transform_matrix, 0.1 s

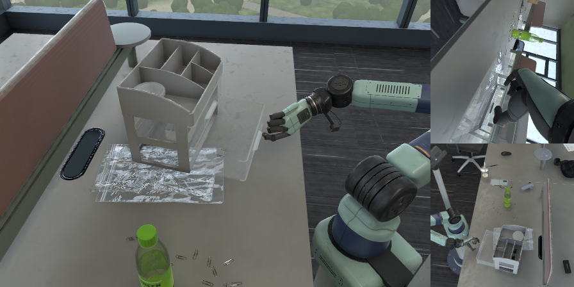R 378 86 80, 67 57 -47, -65 76 0, 35, tips 15 12 112, 15 81 113, 7 43 74, -10 41 66, -22 39 60. Camera -328 595 776, 68 -32 -66, -43 -90 0
matrix: -0.359 -0.647 0.673 0.378 -0.302 0.762 0.572 0.086 -0.883 0.002 -0.469 0.080; gripper: 0.035; thumb: 0.015 0.012 0.112; index: 0.015 0.081 0.113; middle: 0.007 0.043 0.074; ring: -0.010 0.041 0.066; little: -0.022 0.039 0.060

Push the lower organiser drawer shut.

matrix: -0.339 -0.647 0.683 0.387 -0.290 0.762 0.579 0.095 -0.895 -0.001 -0.446 0.074; ring: -0.010 0.041 0.065; little: -0.021 0.039 0.060
